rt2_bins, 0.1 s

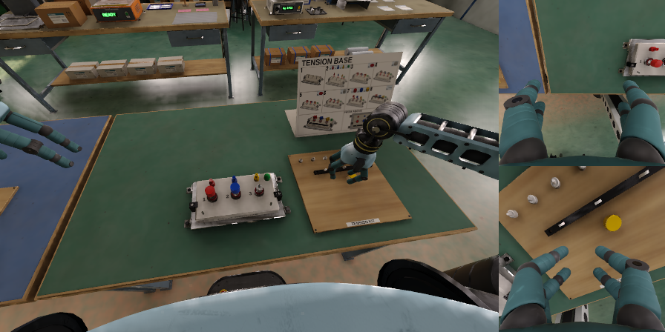R 400 -352 77, 0 1 -100, -46 -89 -1, 37, tips 19 -26 132, 19 27 131, -19 25 131, -19 -25 131. L 378 361 311, 0 0 -100, 0 -100 0, 112, tips 19 66 131, 19 -66 131, -19 -66 131, -19 66 131. Base. Camera 125 -10 570, 57 -8 -81, -13 -99 0

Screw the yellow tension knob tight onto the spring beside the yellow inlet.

0 128 114 123 129 127 151 171 128 128 128 128 128 128 128 128 128 128 128 128 128 128 128 128 128 128 0 128 128 128 128 128 128 128 128 128 128 128 128 128 128 128
